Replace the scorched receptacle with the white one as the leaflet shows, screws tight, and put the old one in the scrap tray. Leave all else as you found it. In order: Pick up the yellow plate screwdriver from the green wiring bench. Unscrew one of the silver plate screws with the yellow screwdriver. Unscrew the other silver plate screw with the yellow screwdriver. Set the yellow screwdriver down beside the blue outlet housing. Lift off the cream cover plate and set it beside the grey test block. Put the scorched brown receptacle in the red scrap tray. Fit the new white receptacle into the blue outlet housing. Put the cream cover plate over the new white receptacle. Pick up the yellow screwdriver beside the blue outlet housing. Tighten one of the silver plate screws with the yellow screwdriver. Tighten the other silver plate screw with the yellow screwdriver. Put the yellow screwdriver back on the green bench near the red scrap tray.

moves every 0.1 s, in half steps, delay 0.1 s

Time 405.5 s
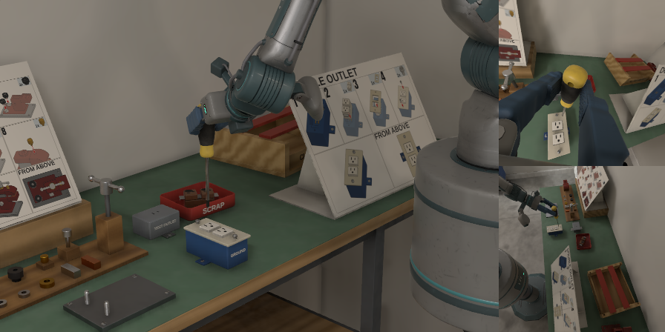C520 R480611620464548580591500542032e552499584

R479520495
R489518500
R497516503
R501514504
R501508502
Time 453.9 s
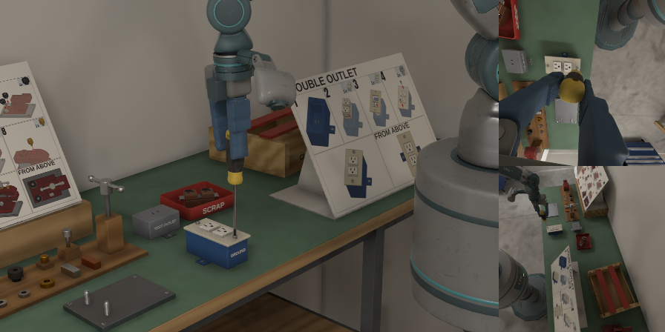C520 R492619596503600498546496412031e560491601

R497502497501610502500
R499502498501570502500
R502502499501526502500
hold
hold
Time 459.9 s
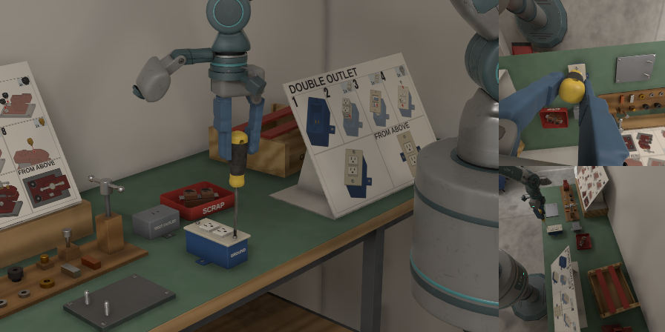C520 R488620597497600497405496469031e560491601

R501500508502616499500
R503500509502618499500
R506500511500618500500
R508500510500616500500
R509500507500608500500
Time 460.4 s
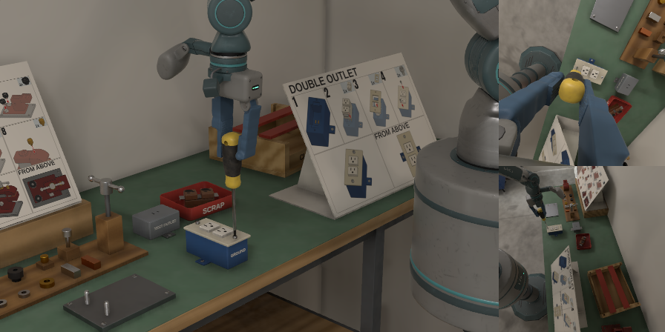C520 R487620599496600502430496571031e561491601

R508500504502568499500
R504500501500524500500
R504500501500504500500
hold
R504498499500498500500
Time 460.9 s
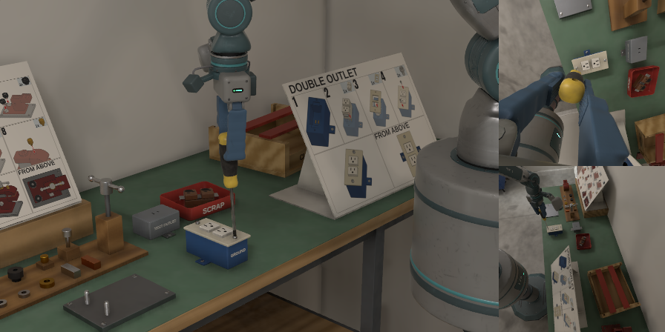C520 R488620600498600503474496596031e560491601

R501492497500482500500
R501484497500460500500
R501486496500430500500
R499492492500404500500
R498496490498394501500
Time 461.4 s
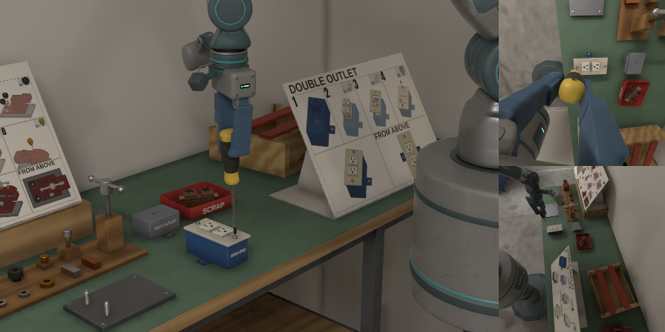C520 R488618600497600503445496584031e562490601

R500496489498394501500
R503496490499394503500
R505498492498394501500
R507498491498394501500
R508496493498394501500
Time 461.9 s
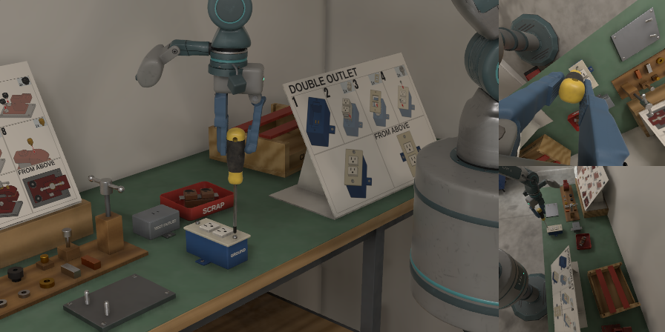C520 R487618597496600499400496498031e562490601

R511496494498394501500
R512496493500394500500
R513498495500392500500
R512498498499392498500
R513498502499394498500
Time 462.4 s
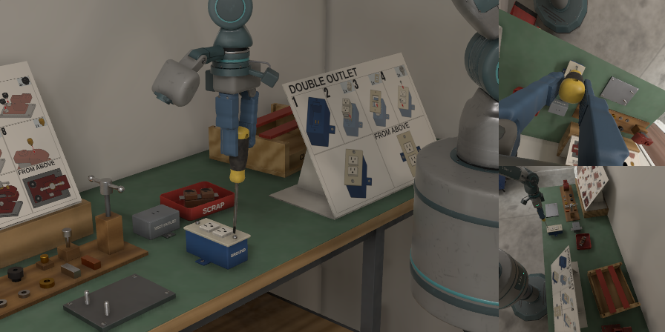C520 R489618596499600496450496413031e562490601

R512496504500394500500
R513496506500394500500
R511496507499394498500
R509498507501394497500
R507498508502394499500
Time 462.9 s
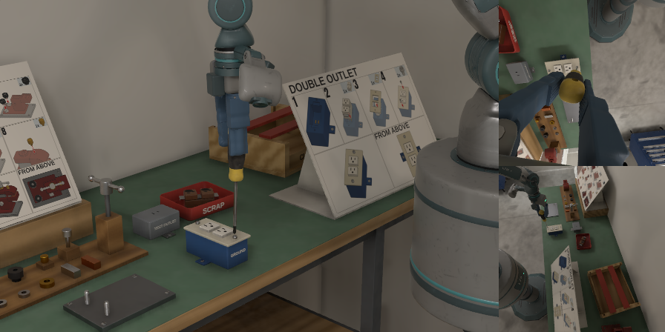C520 R492618597503600497548496412031e562490602

R505496509500394500500
R503496509500394500500
R502498510500394500500
R499500509502398499500
R500506506503420501500
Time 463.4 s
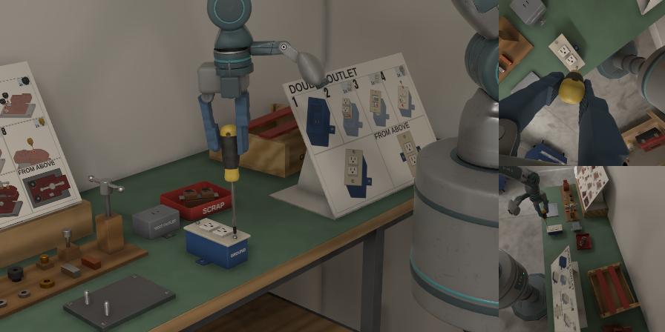C520 R492618599504600501600496495031e561490602

R501512502501454502500
R505508496500522500500
R506502494500586500500
R507502491500614500500
R505502490500618500500
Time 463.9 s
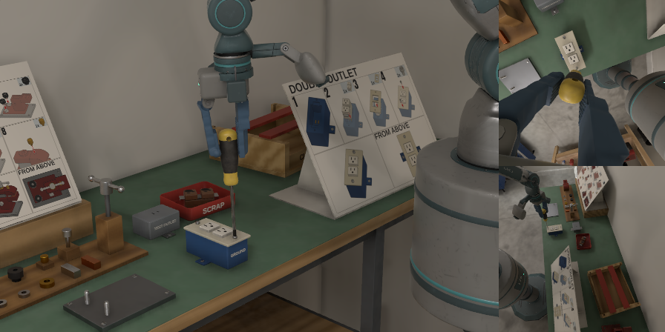C520 R492620599504600502600496503031e560491601

R502502489500618500500
R500502489500620500500
R499502492501620502500
R497502492501620502500
R494502496501620502500
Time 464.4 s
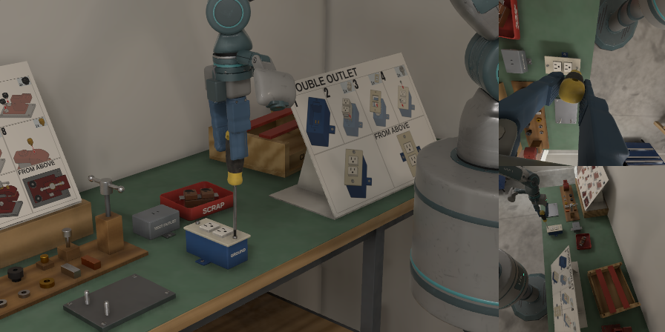C520 R492620596504600498547497412031e560491601

R495502498500612500500
R497502499500570500500
R502502499501524502500
hold
hold
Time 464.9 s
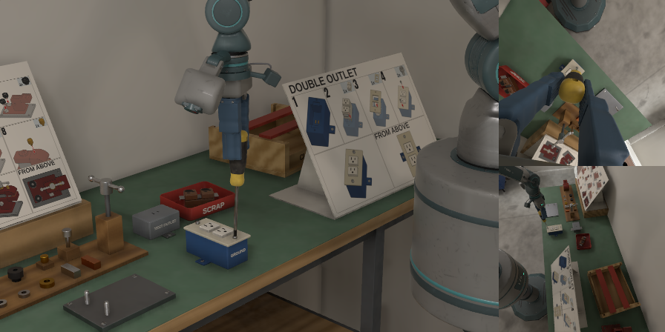C520 R490620596501600496474496404031e560491601

R498502501500550500500
R494502502500598500500
R494502502501616502500
R495502504503616501500
R496502508503616501500
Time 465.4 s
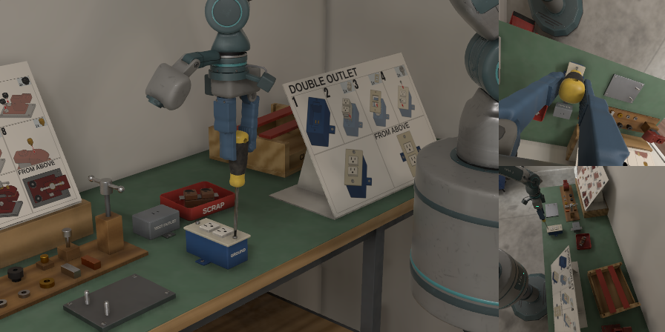C520 R488620596499600496425496434031e560491601

R499502509501616502500
R502502510501616502500
R502502510502616499500
R503502509502616499500
R506502511502616499500
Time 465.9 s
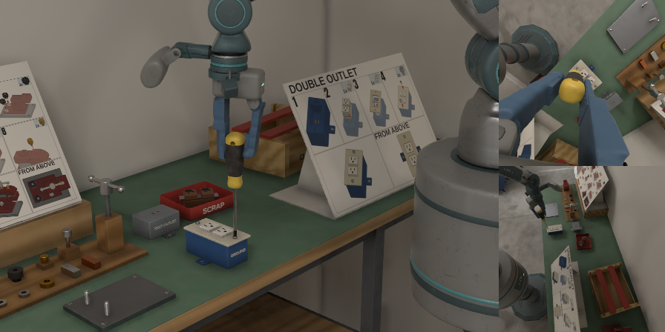C520 R487620598496600500406496535031e560491601

R510502509500616500500
R509500507500604500500
R505492502502548499500
R501484497502484499500
R501484496500432500500
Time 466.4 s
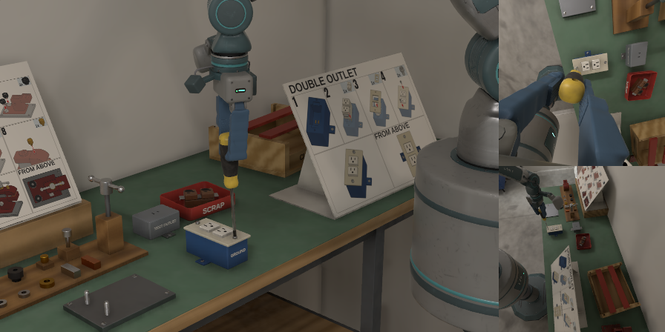C520 R488620600497600503467496594031e561491601

R502492493498402501500
R501496491498392501500
R500498489498392501500
R502496489498392501500
R505496490498392501500
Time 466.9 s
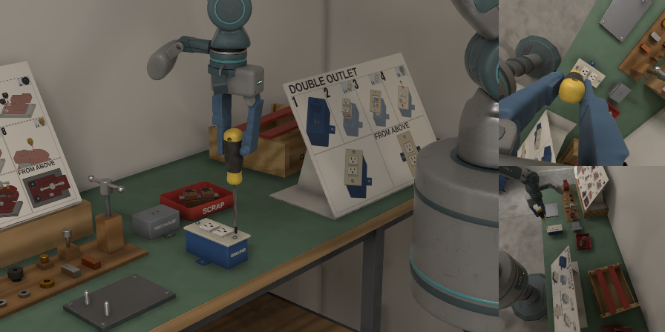C520 R487618598496600500407496536031e562490601

R507496491498390501500
R510498492498390501500
R512498493498392501500
R513496495500392500500
R512496498500390500500
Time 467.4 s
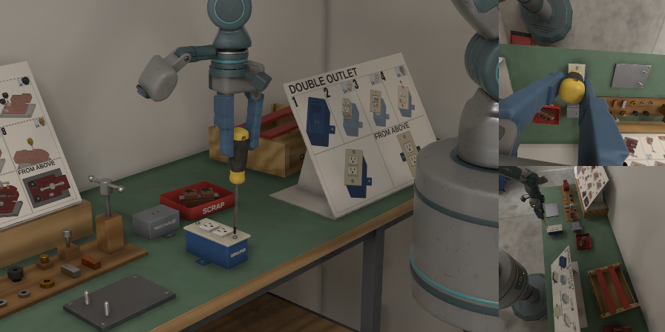C520 R489618596498600497422496437031e562490601

R513498500499390498500
R513498502499392498500
R511498502499396498500
R510506503499418498500
R505514502500452500500
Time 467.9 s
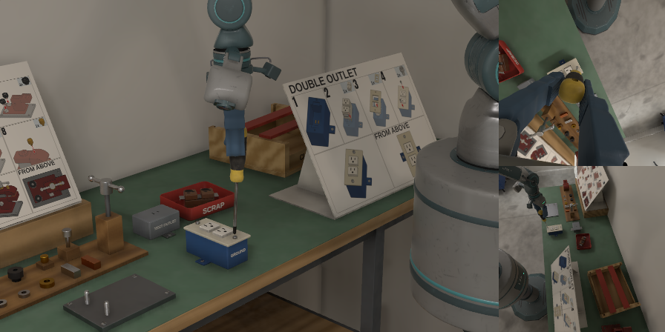C520 R491618596502600496514496401031e562490601

R500510500500518500500
R499502496500576500500
R497502497500602500500
R495502498500606500500
R496502499500606500500
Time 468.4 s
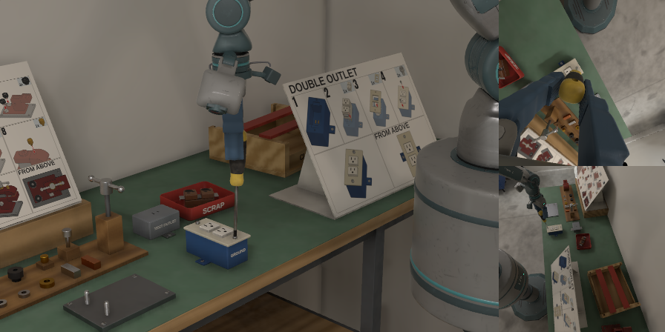C520 R490620596501600496488496401031e560491601

R496502501502606499500
R497502503502606499500
R498502505500608500500
R498502507500608500500
R498502507500608500500
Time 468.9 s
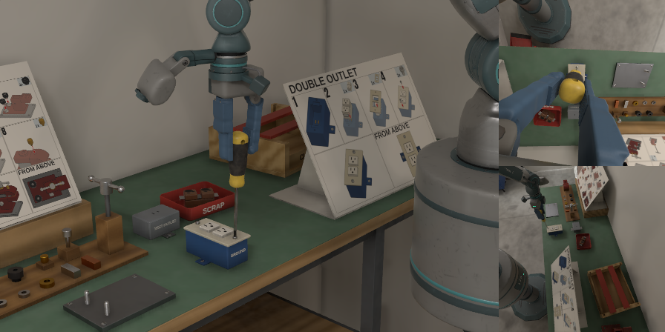C520 R488620596497600497410496457031e560491601

R500502506502608499500
R503500508502600499500
R504500505500564500500
R505500502500526500500
hold
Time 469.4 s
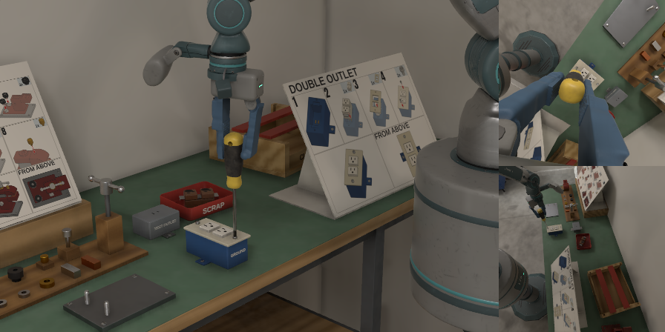C520 R487620598496600500408496538031e560491601

R504500499500506500500
R504500501500510500500
R505502502500532500500
R506502504500556500500
R506502504500566500500
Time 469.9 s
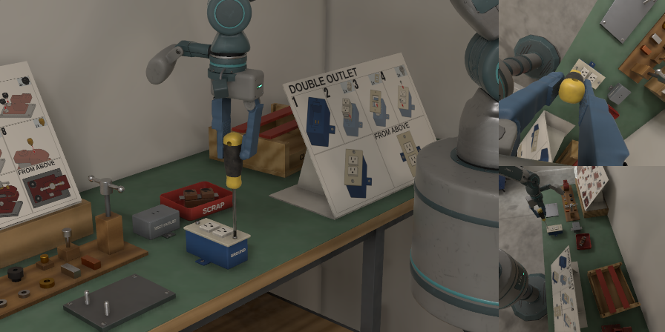C520 R487620599496600500412496547031e560491601

R506502504500564500500
R505502502500542500500
hold
hold
R504484501
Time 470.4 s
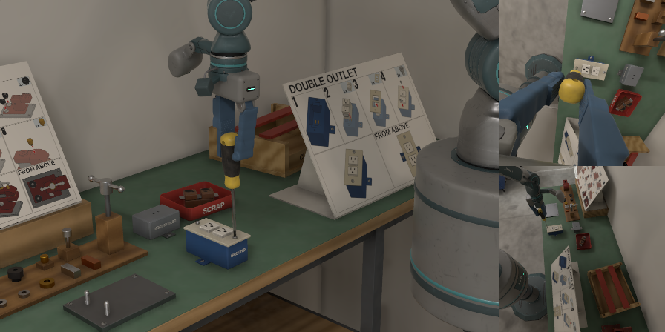C520 R487620600496600502436496577031e560491601

R508462504500500500500
R519438512498476501500
R530428523498448501500
R505460532499428504500
R471486536499418504500
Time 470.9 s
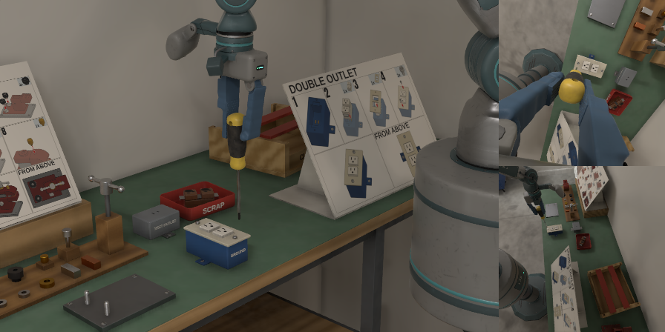C520 R490610602495600500422496563031e569487603

R448500538498414507500
R442504540499414509500
R444502539500414511500
R444502539499414509500
R442504540499414509500
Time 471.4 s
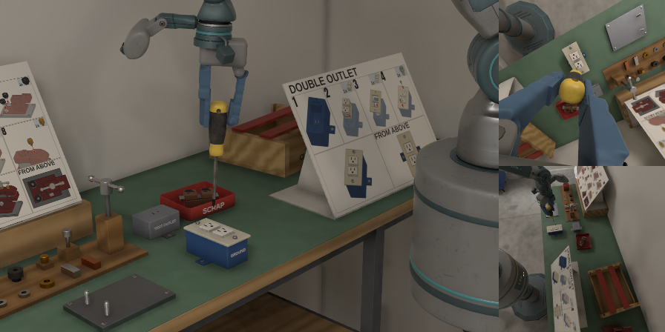C520 R477610613491599494401491487031e561491609

R440508541498414511500
R444512546501416515500
R447514553505416519500
R449514554508416523500
R450516556508416523500
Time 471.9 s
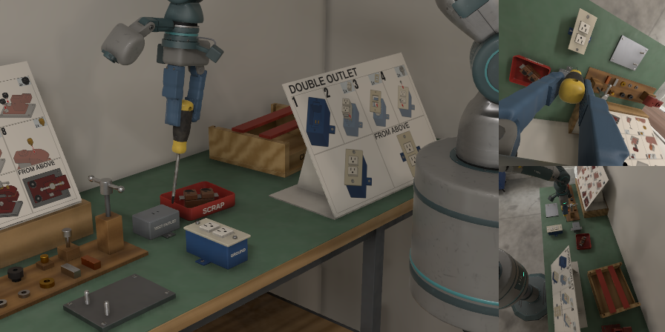C520 R460613625488598487443482419031e549500617

R448518557507418521500
R445520560507420521500
R443522561507424521500
R441522562507428521500
R436524559507432521500
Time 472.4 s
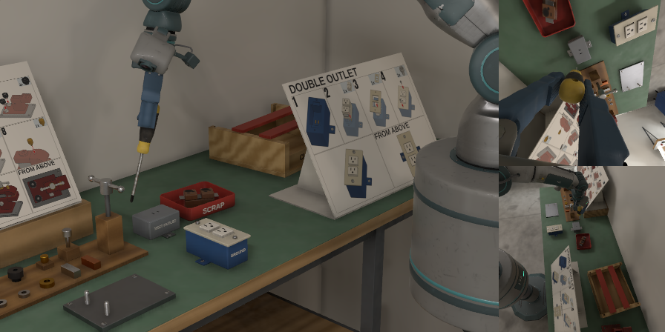C520 R445619641481596481520484403031e538512627

R432528559507438521500
R429540556509450518500
R431548550508460516500
R454548532506474511500
R485542516503490508500
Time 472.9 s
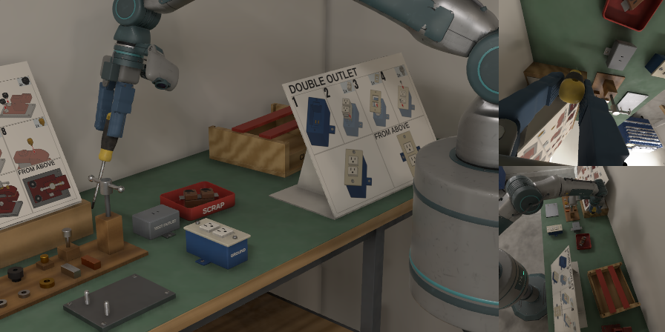C520 R425629656478594475569497427031e524538639

R512536517502498506500
R531534527499500504500
R541540538497500503500
R546552545497500499500
R544560539497500499500
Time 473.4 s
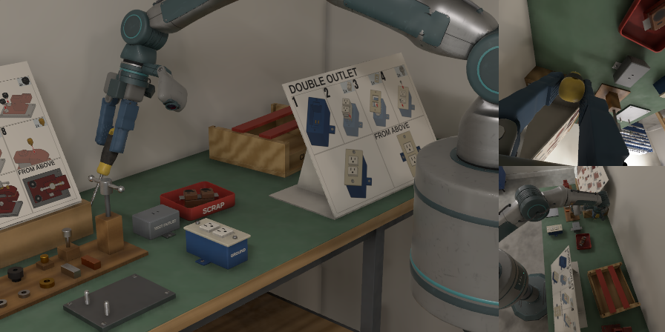C520 R427640664473592473573501431030e525543644

R543568536501502497500
R538572529501502497500
R534570524500500500500
R529572521
R523570517
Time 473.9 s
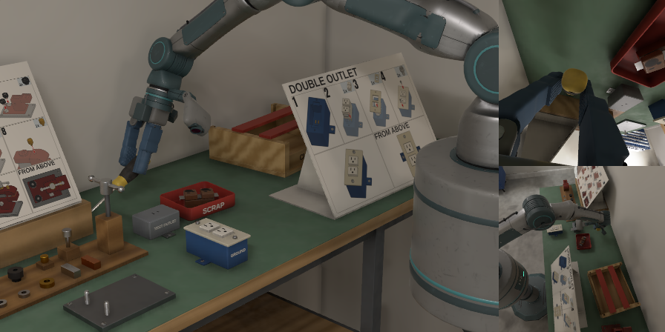C520 R436657674470590469572500431031e527548653

R519560512
R513546506503500497519
R510526503503500497500
R508510499
R504498499
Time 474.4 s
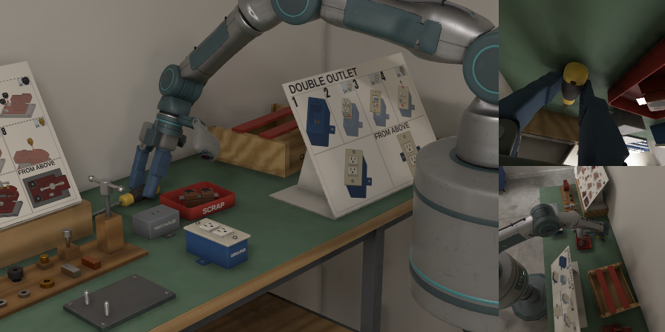C520 R440671677470590468573500431041e526557656

hold
hold
hold
R511468500
R518438504
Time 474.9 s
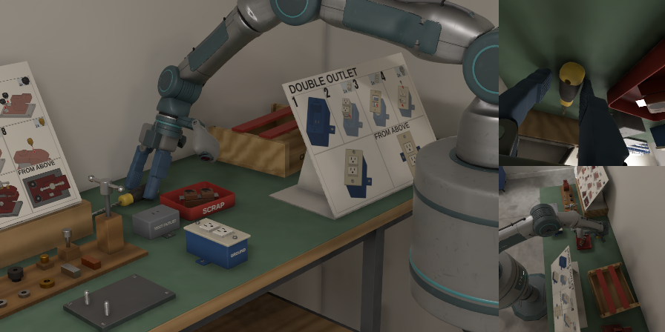C520 R440671677471591469573500431050e526557656

R527416503509504501500
R532414499519508500500
R542414491530512502500
R551422484536514504500
R555432480532512506500
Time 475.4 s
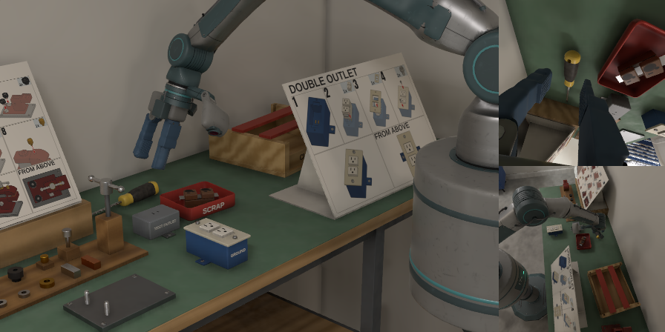C520 R447651677468593484568511428050e533532649

R546448481524506506500
R528472490511502502500
R510490498504500499500
R503498501
R504498499500500500500
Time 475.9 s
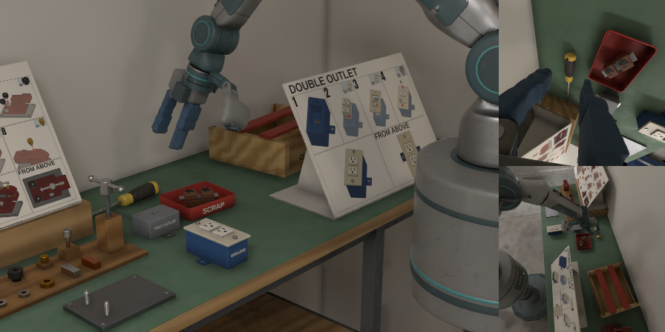C520 R456640674463593503563527427050e541514640

hold
hold
hold
hold
hold
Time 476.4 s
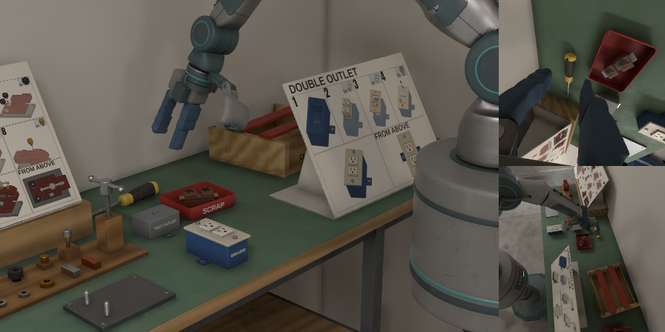C520 R456640674463593503563527427050e542514640

hold
hold
hold
hold
hold
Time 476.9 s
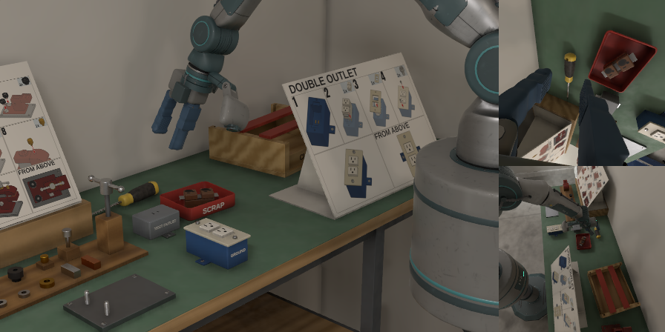C520 R456640674463593503563527427050e542514640

done
